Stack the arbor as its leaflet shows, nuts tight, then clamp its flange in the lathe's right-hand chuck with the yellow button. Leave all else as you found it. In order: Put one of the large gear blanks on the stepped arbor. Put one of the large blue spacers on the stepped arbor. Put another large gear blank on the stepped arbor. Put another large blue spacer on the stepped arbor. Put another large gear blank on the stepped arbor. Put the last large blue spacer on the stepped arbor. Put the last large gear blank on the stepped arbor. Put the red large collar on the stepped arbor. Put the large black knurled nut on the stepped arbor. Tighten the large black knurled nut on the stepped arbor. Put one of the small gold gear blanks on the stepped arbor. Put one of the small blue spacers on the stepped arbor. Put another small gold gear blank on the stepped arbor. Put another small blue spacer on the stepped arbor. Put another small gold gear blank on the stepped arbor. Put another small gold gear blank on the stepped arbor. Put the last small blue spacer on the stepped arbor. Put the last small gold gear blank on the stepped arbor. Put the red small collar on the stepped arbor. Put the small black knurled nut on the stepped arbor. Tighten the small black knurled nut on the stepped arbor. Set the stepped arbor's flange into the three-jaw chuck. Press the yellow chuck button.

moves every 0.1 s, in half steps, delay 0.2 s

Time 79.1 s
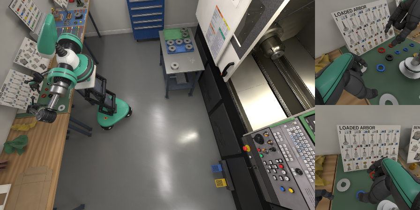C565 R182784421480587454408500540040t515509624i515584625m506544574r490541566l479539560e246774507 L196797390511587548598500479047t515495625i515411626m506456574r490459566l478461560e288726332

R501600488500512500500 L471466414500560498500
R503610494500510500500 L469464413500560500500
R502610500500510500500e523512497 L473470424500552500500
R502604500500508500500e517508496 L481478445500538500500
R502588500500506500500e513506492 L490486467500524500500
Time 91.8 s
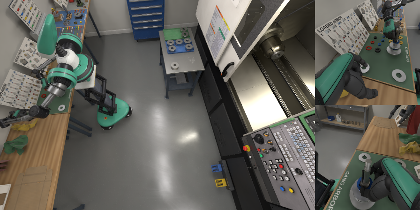C565 R199810449550587501502500400019t515523624i516568625m506545563r490543556l478542550e231757529 L188787363537587533567500426047t515495625i515411626m506456574r490459566l478461560e265732342

R502512500
R502510500
R500510500t501506499
R500512500
R502512500
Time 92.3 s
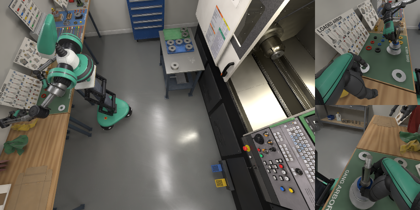C565 R199813449550587501502500400019t515523624i516569625m506545563r490543556l478542550e232758528 L188787363537587533567500426047t515495625i515411626m506456574r490459566l478461560e265732342

R502510500
R500510502
R500512502
R502512500
R502510500
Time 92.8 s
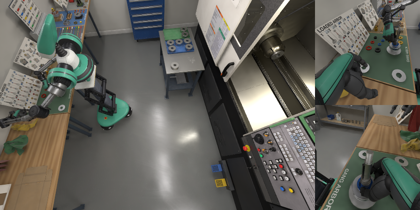C565 R199816449550587501502500400019t515523624i516569625m506545563r490543556l478542550e232759527 L188787363537587533567500426047t515495625i515411626m506456574r490459566l478461560e265732342

R500506500
R500504502t501507499i501492499
Rt501509498i501490498
Rt500511497i501488497
Rt500513497i501486496
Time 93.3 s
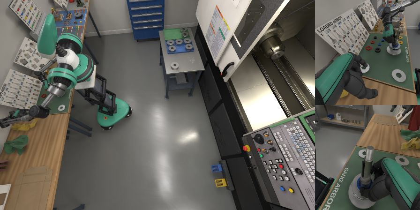C565 R198818449550587501502500400019t516523624i516569625m506545563r490543556l478542550e232759526 L188787363537587533567500426047t515495625i515411626m506456574r490459566l478461560e265732342

R500500500t500514497i501485496
Rt501515497
hold
hold
R500500500
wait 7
Ri502486496 L507510509500504500500t500504500i500496500
Rt501511498i502490498m500500502r500499502l501499502 L515522522500510500500t500507500i500493500
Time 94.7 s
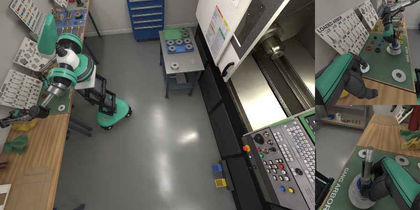C565 R199818449550587501502500400019t515523624i515568625m506545563r490543556l478542550e232759526 L188787363537587533567500426047t515495625i515411626m506456574r490459566l478461560e265732342

Rt500502500i501500500m500500506r501497504l500499503 L528540538500518500500
R500498500t500495500i500507500m500499511r500498508l501497507 L536552549500524500500
R498490500t499494500i499509500m500499509r500499505l500498504 L545562558500528500500
R490482501t499492500r500500503l501499503 L549566563500530500500
R470480500t499496500r500500502l501500502 L551568563500532500500
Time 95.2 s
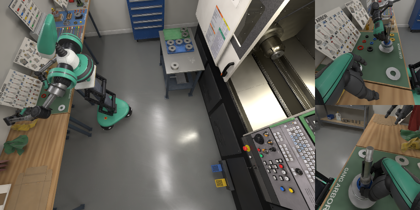C565 R198817449550587501502500400021t516522624i516571625m506544571r490540562l478540555e232759526 L194796371541587528556500417057t515502625i515405626m506456574r490459566l478461560e266734343

R449484502t500499500i500501500l501500502 L548568565500532498500
R438484512500502500500r500500502 L548570565500532498500e492522517
R438482528500504500500r500500502l500500502 L548568565500532500500
R451476556500510500500 L545562560502528500500
R466470580500516500500 L542556554502526500500
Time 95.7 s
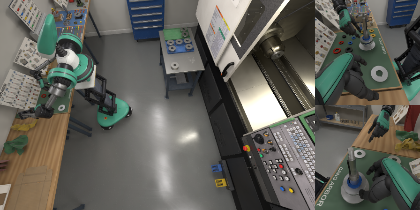C565 R188813451550587500501500400029t515517624i515577625m506544574r490541565l479539558e228755520 L207814387548587515531499405057t515502625i515404626m506456574r490459566l478461560e265741346

R473468599502520500500 L533542542500520500500
R475468606500522500500 L523526529500514500500
R474468608500522500500e520482581 L510514513
R475468604500522500500
R475466604500522500500
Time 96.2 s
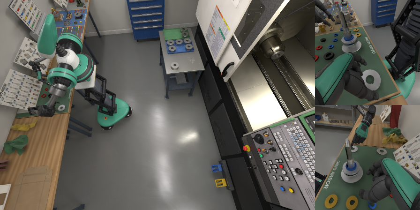C565 R180806470549587494487500401029t515517624i515577625m506544574r490541566l479539560e230752533 L215825398550586507514500401057t515502625i515404626m506456574r490459566l478461560e263747350

R475466604500522498500
R475466606500522498500
R475468604500520500500
R477470600500520500500
R481472588500518500500
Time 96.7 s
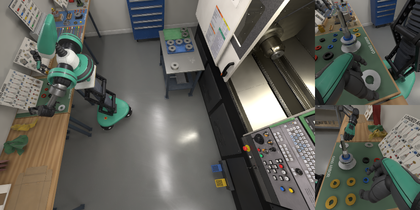C565 R172796499547587483466500406029t515517624i515577625m506544574r490541566l479539560e235747549 L216826398550586507513500401057t515502625i515404626m506456574r490459566l478461560e263748351

R484478566500514500500e505478521
R488486545502508498500
R495492522502504498500
R499498508
hold
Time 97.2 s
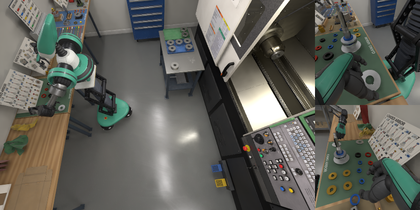C565 R168791516544587477455500411029t515517624i515577625m506544574r490541566l479539560e237742556 L216825398550587507513500401057t515502625i515404626m506456574r490459566l478461560e263748351

hold
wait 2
L501510504
L501522510
L502534514
L502540512498500502500
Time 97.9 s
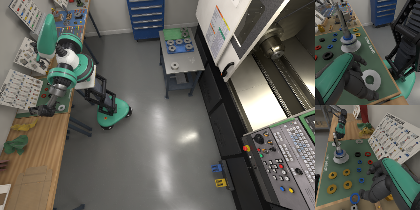C565 R168791517544587477454500411029t515517624i515577625m506544574r490541566l479539560e237742556 L216827399550586507513500401057t515502625i515404626m506456574r490459566l478461560e263748351

L501536508
L500526504
L500514500500500500500
hold
hold
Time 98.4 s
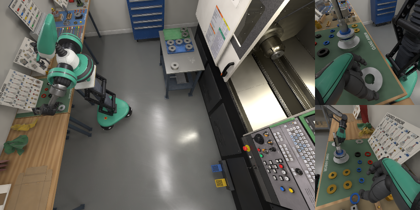C565 R168791517544587477454500411029t515517624i515577625m506544574r490541566l479539560e237742556 L216835401549587506513500401057t515502625i515404626m506456574r490459566l478461560e261752356

hold
Lt500497500i500504500
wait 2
Lt500497500i500503500
Li500503500
Li500503500
Lt500498500i500503500
Lt500498500i500503500
Lt500498500i500504500
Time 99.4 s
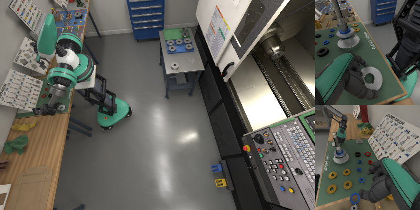C565 R168791517544587477454500411029t515517624i515577625m506544574r490541566l479539560e237742556 L216835401549587506513500401048t515497625i515412626m506456574r490459566l478461560e261753356

Lt500498500i500498500
Lt500497500
hold
hold
Lt500497500i500499500
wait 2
Lt500498500i500499500
Lt500498500
Lt500498500i500499500
Lt499498500i500499500
Lt499498500i500499500
Li500499500
Lt500498500i500499500
Lt500499500i500503500
Lt500491499i500511500m500500498r500500498l501500498
Lt501483498i501519500m500500497r500500497l501500497
Lt501481497i501519499m500500497
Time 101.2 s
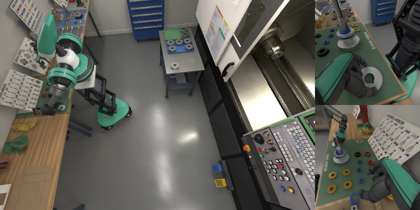C565 R168791517544587477454500411029t515517624i515577625m506544574r490541566l479539560e237742556 L216835401549587506513500401043t515490625i515408626m506456574r490459566l478461560e261752356

Lm500500497r500500497l501500497
Lm500500497r500500497
Lm500500497l500500498
Lm500500497r500500497l500500498
Lm500500497l500500498
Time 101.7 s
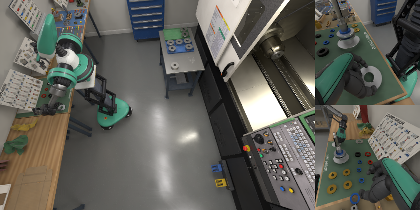C565 R168791517544587477454500411029t515517624i515577625m506544574r490541566l479539560e237742556 L216835401549587506513500401037t515487624i515414626m506456568r490460561l479461555e261752356

hold
L500492500m500500497r500499497l500499498
L500476500
L497454506500492500500
L497438512500482500500m500499498r500499499l500499499e523466459
L496434520500468500500e532464452
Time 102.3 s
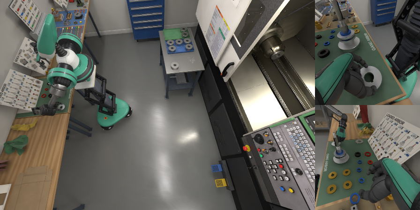C565 R168791517545587477454500411029t515517624i515577625m506544574r490541566l479539560e237742556 L216832401549587506513500401037t515487624i515414626m506456564r490459557l478460552e262752355

L492438529500452500500e542468451
L489440537502442500500r500499499l500499499e550470454
L489440539502438500500e552466456
L491440539500436500500e549462460
L491442541500436500500e545460465
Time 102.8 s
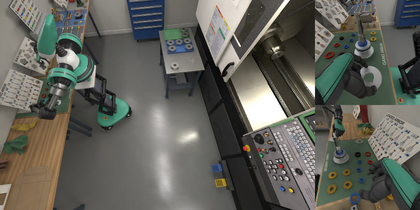C565 R168791517545587477454500411029t515517624i515577625m506544574r490541566l479539560e237742556 L214816409543587524549500413037t515487624i515414626m506455562r490458556l478458551e271744343

L491442541500438502500
L491444537502440500500
L493448537502444500500
L495450538502448500500e517492492
L495450538502448500500e518514498
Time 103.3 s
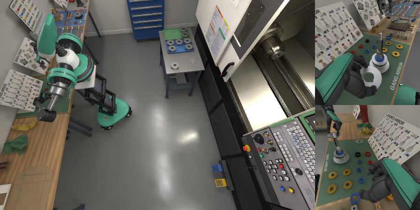C565 R168791517545587477454500411029t515517624i515577625m506544574r490541566l479539560e237742556 L211802419525587543587500451037t515487624i515414626m506455562r490458556l478458551e281734335

L493450537500444500500e512528503
L491444541500438500500
L489442543500438502500
L487444541500440502500
L490454533500450502500
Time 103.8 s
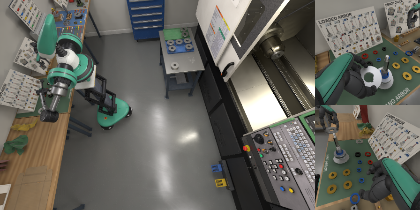C565 R168791517544587477454500411029t515517624i515577625m506544574r490541566l479539560e237742556 L208788430501587550600500498037t515486624i515414626m506455562r490458556l478458551e283737335

L493468523500464500500
L496482514500478500500
hold
hold
hold
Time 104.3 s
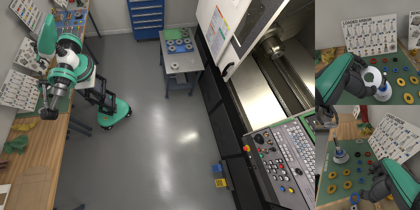C565 R168791518545587477454500411029t515517624i515577625m506544574r490541566l479539560e237742556 L206780436485586548595500530037t515487624i515414626m506455562r490458556l478458551e274745342

hold
hold
L502502500
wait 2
L500498500
hold
